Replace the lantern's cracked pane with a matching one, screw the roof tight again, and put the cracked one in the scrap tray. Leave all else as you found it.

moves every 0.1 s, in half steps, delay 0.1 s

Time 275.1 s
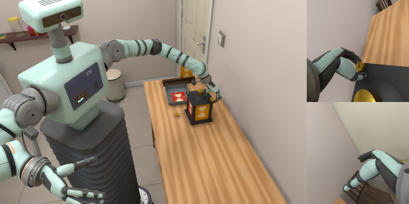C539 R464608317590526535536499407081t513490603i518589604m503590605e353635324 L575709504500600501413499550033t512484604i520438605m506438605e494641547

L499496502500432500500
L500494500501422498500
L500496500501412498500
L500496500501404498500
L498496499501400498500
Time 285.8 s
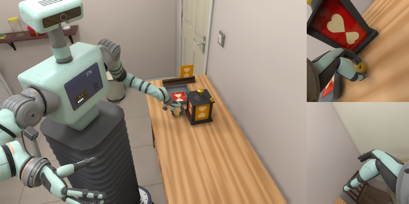C539 R464608317590526535537499407081t513490603i518589604m503590605e353635324 L525749519500600500403500476037t513485604i520435605m505435605e437682542

hold
hold
Lt500499500m500501499
Lt500495500i500506500m500506499
Li500510500m500505500
Lt500496500i500505500m500504500
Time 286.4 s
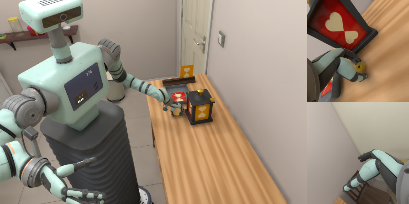C539 R464608317590526535537499407081t513490603i518589604m503590605e353635324 L525750519500600500403500476034t512484604i520438605m505438605e437682541

Lt500496500i500505500m500504500
Lm500505500
Lt500497500
Lt500501500i500501500m500499500
Lt501496499i500502499m500500499
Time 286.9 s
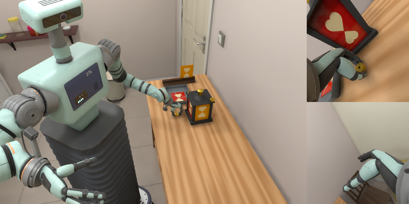C539 R464608317590526535537499407081t513490603i518589604m503590605e353635324 L525750519500600500403500476025t512481604i520444605m505443605e437682541

Lt501491498i499505499m500503499
Lt501488498i499506499m500505499
L502492501t501493499i500504499m500502499
L502484501i500505499m500503499e504492511
L500480500
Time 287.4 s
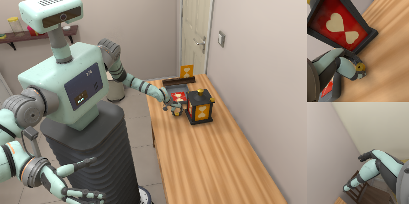C539 R464608317590526535537499407081t513490603i518589604m503590605e353635324 L525749519500600500403500476023t513479604i520444605m505443605e437682541

L500482500
L500486500
L500488500
hold
hold
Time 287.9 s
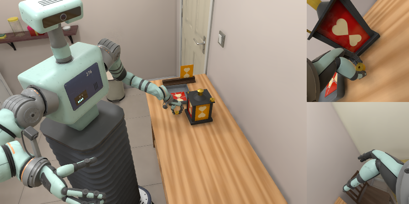C539 R464608317590526535537499407081t513490603i518589604m503590605e353635324 L525745519500600500403500476023t513479604i520445605m505444605e437681543

L500494500
L500482500500494496500
L500464500501484489500
L498442499503468481500
L497422501503452472500t501492498
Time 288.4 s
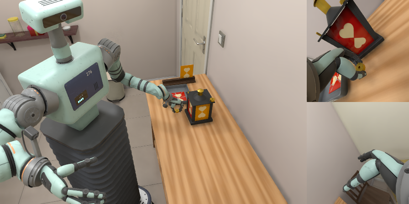C539 R464608318590526535537499407081t513490603i518589604m503590605e353635324 L525740519506600501406506467023t513479604i520445605m505444605e435682542

L500408500499440470500t501491498i499505498m500504499
L504404502494430472500t501490498i499506498e492542404
L509406504490426484500t501489497m500505498e535534421
L518410509486428497500e576528428
L532428516485436508500e607520432
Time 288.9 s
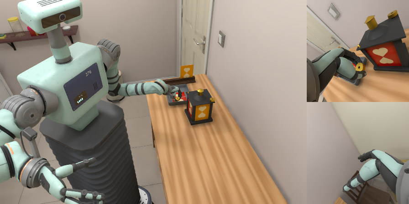C539 R463608317590526535536499407081t513490603i518589604m503590605e353635324 L526715520524597505445518419022t513479604i520445605m506444605e431692520

L547446523488444516500m499504499e627508433
L560456527488448523500e645492422
L565462530489452526500
L550476520492466521500
L529492510496482512500
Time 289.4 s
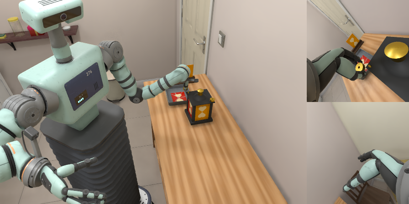C539 R464608317590526535536499407081t513490603i518589604m503590605e353635324 L540702526504600501490501401022t513479604i520445605m505444605e465692500

L514496507500492504500
L505496507499496502500t501492499i499505499
L500498504500498500500t501494499i499504499m500503499
hold
hold
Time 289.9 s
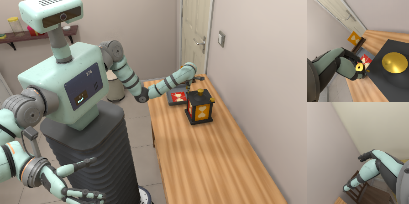C539 R464608317590526535537499407081t513490603i518589604m503590605e353635324 L543702527500600500496500400022t513479604i520445605m505444605e474689497

hold
hold
hold
L498496504
hold
L498496504
